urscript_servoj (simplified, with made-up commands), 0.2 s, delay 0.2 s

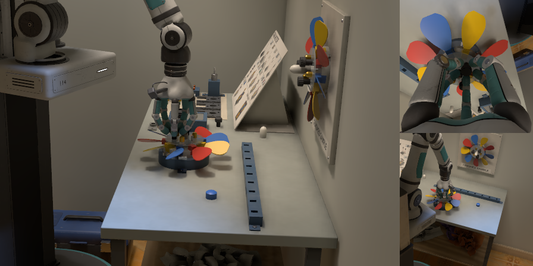R joints -12 19 132 0 29 -106, 433 79 97, 0 0 -100, -47 88 0, 28, tips 0 -22 147, 21 -7 147, 13 18 146, -13 18 147, -21 -7 146. Torso joints 633. Camera 1183 -1358 614, -40 86 -31, 90 43 3
servoj([-0.2079, 0.3231, 2.3093, -0.0012, 0.5097, -1.8481])
rq_move(210)
set_thumb([0.000, -0.022, 0.147])
set_index([0.021, -0.007, 0.147])
set_middle([0.013, 0.018, 0.146])
set_ring([-0.013, 0.018, 0.147])
set_little([-0.021, -0.007, 0.146])
set_torso([0.633])

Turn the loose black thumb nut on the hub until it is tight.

servoj([-0.2054, 0.3240, 2.3101, 0.0102, 0.5050, -1.4933])
rq_move(247)
set_thumb([0.000, -0.014, 0.147])
set_index([0.016, -0.005, 0.147])
set_middle([0.010, 0.014, 0.147])
set_ring([-0.009, 0.013, 0.147])
set_little([-0.014, -0.005, 0.147])
